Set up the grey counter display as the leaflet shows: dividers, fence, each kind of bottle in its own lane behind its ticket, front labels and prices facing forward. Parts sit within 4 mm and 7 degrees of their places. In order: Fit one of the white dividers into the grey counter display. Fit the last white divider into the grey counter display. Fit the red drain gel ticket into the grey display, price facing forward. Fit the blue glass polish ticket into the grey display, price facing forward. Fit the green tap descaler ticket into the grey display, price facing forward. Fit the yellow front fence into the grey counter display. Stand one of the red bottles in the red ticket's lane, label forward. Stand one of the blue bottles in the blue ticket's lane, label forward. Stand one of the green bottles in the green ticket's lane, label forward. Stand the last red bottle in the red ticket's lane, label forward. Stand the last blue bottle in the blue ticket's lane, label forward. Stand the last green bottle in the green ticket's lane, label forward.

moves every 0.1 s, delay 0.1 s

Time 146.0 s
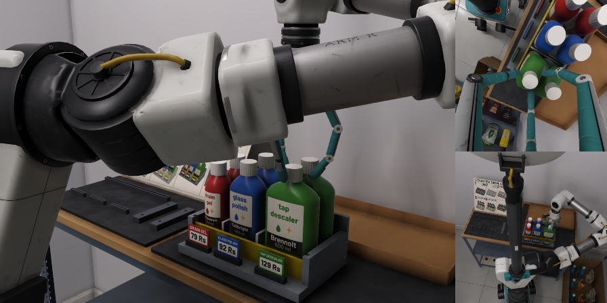C515 R525556432499600502566499575050t500469699i527515700m473516700e563500352

R498486499500500499500t500495500i505503500m496503500
R498474500500502499500
R495463501500512499500t500496500e497485504
R491462503500524500500e496481507
R488465504500533500500e495479508
R487471506500538500500e495480509
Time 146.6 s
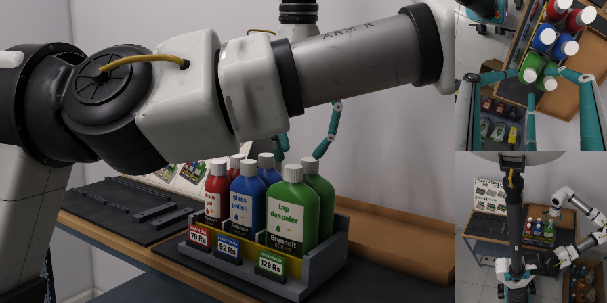C515 R524544433500600502579499562060t500464699i532518700m469518700e562492356

R487476506500540500500
R486479506500541500500
R486481505500541500500
R486482505500541500500e494484507
R487483505500541500500e494484505
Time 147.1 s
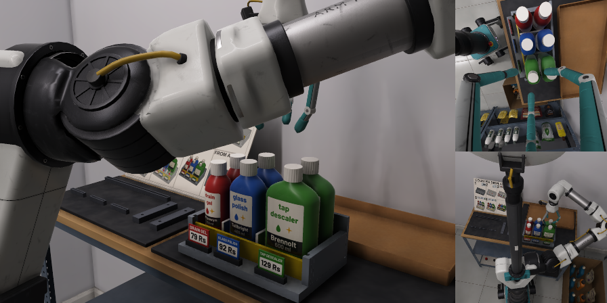C515 R518534435501600501600499504060t500464699i532518700m469518700e559484361

R487484505500541501500e493484504
R486484505500541501500
R487485506500541500500
R486484506500541500500
R487484506500541500500e497493508
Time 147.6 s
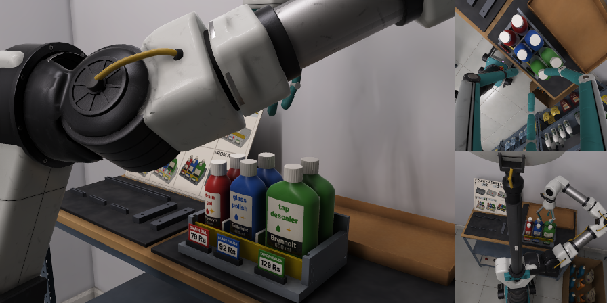C515 R513528438501600500583499444060t500464699i532518700m469518700e555475364

R487485505501540500500e496493507
R488486504501537500500e496492504
R490489503500530500500e495491501
R491491502500522500500
R495495501500513500500
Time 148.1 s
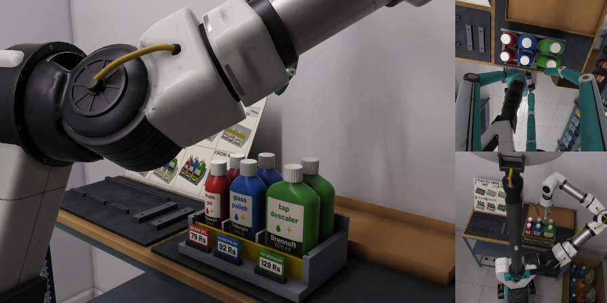C515 R508522440500600500540500408060t500464699i532518700m469518700e553470367

hold
hold
hold
R498499500
hold
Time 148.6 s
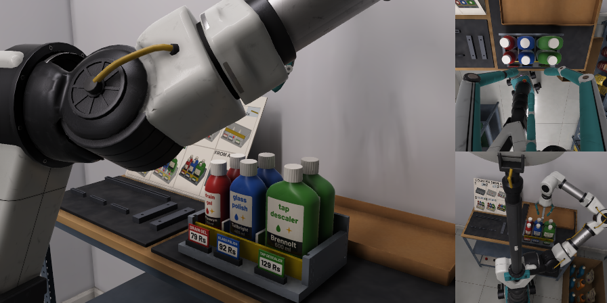C515 R508521441500600500533500406060t500464699i532518700m469518700e552470367

hold
hold
hold
hold
hold
